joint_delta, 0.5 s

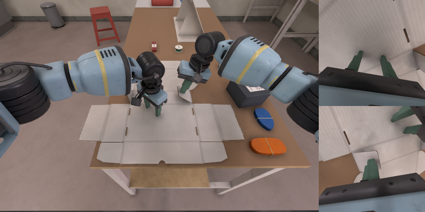R joints 107 21 -77 65 86 -81 42, 634 -101 55, 0 27 -96, 1 96 27, 0. L joints 114 11 -97 74 -94 80 -161, 563 26 15, 1 -1 -100, 71 71 0, 50. Torso joints 351. Base. Head 0 52. Camera 207 0 485, 62 0 -78, 0 -100 0

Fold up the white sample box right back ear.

R454495516480500554466501 L493498496494496493494500 B500500500 E500500
